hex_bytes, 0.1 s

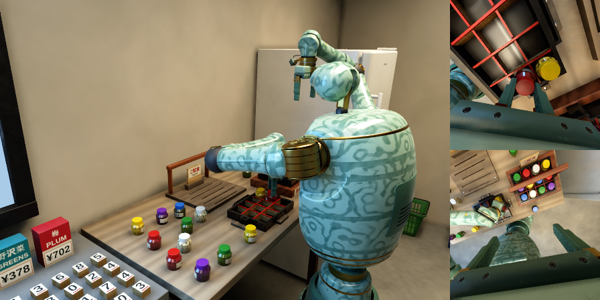R 329 190 1321, 0 100 0, 71 0 70, 110. L 202 576 1228, 0 100 0, -14 0 99, 34. Base. Camera 642, 0 31 95, 100 -1 0

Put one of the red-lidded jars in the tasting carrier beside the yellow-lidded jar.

800800800800800800000801803811800800800C24800800800
